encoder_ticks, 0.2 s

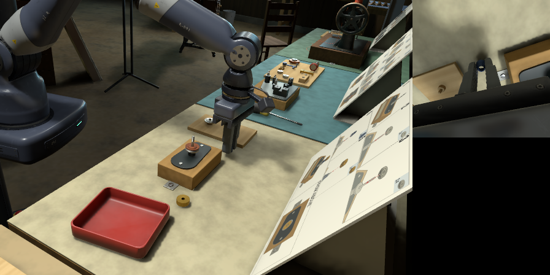R joints 1 52 60 0 68 -162, 632 -7 23, 0 -1 -100, -32 -95 0, 16. Torso joints 437. Camera 702 -700 424, -16 86 -49, 97 23 9
2056,2641,2727,2045,2820,206,16,437

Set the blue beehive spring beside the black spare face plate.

2055,2648,2733,2045,2806,207,0,438
